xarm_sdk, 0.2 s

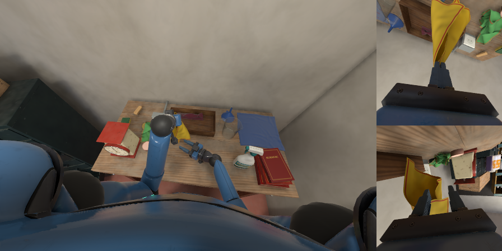R 447 81 129, 42 89 -15, -91 42 0, 44. L 484 124 363, 70 0 -71, -12 99 -12, 2. Base. Camera 101 8 879, 55 7 -83, 12 -99 0
right.set_servo_cartesian([447.2, 81.1, 128.7, -179.0, 81.1, -114.2])
right.set_gripper_position(397)
left.set_servo_cartesian([483.8, 124.3, 363.5, -170.4, 43.8, -166.5])
left.set_gripper_position(20)
base.move(0.0, 0.0, 0.0)

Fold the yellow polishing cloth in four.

left.set_servo_cartesian([483.7, 124.3, 363.6, -170.3, 43.8, -166.4])
left.set_gripper_position(0)
